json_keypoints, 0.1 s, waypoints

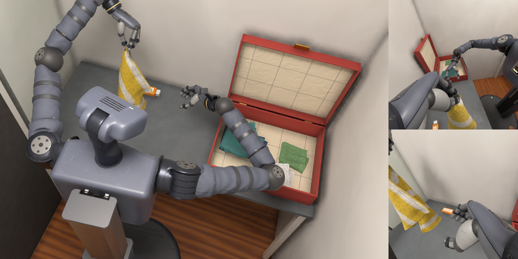R 497 -133 282, -12 76 -64, 99 16 0, 47, tips 15 16 124, 21 77 125, 4 77 125, -12 78 121, -28 80 109. L 517 88 502, -47 -5 -88, -11 99 0, 0, tips 16 -39 125, 22 -49 125, 2 -47 125, -13 -47 121, -28 -49 109. Base. Camera -425 -290 1484, 55 6 -83, 20 -98 7
{"right": {"points": [511.5, -223.7, 358.6, 464.0, -138.1, 281.6, 529.8, -127.4, 281.8], "thumb": [14.7, 15.6, 124.1], "index": [20.9, 77.2, 125.0], "middle": [4.3, 77.3, 125.0], "ring": [-12.4, 78.4, 121.3], "little": [-27.9, 80.2, 109.2]}, "left": {"points": [573.6, 93.6, 607.2, 516.0, 97.7, 501.5, 518.1, 77.8, 501.5], "thumb": [16.1, -39.4, 124.7], "index": [21.6, -49.4, 125.4], "middle": [2.3, -46.7, 125.0], "ring": [-12.7, -47.2, 121.4], "little": [-27.9, -49.3, 109.3]}, "base": [0.0, 0.0, 0.000]}

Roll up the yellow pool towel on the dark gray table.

{"right": {"points": [511.3, -223.4, 359.1, 463.5, -138.1, 281.9, 529.4, -127.2, 282.0], "thumb": [14.8, 15.5, 124.1], "little": [-27.8, 80.4, 109.1]}, "left": {"points": [573.8, 94.1, 607.5, 516.0, 97.3, 501.9, 518.5, 77.5, 501.8], "thumb": [19.5, -72.8, 107.9], "index": [18.5, -29.1, 115.8], "middle": [5.5, -37.9, 119.9], "little": [-27.5, -49.8, 109.3]}}
